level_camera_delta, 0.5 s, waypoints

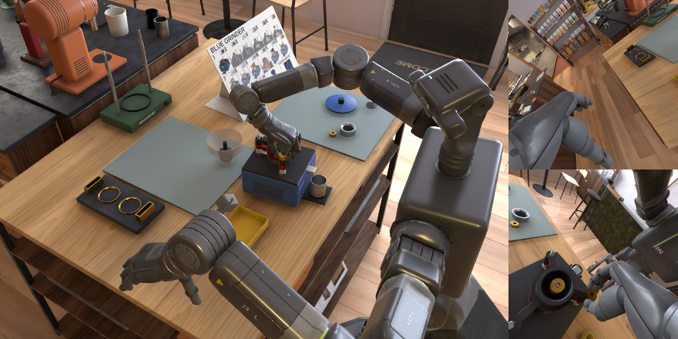R 62 954 1097, 0 100 -1, 99 0 -14, 17, tips 15 31 124, 23 62 124, 6 63 125, -10 43 56, -22 41 51. L -170 734 497, 0 100 0, 90 0 -44, 96, tips 15 12 123, 21 -106 124, 4 -106 125, -13 -107 122, -28 -104 102. Base. Camera 1142, -2 68 73, 100 2 0

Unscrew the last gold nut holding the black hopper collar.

R501499500501540500504t500499500i500502500m500501500r500499500l500500500 L500500499
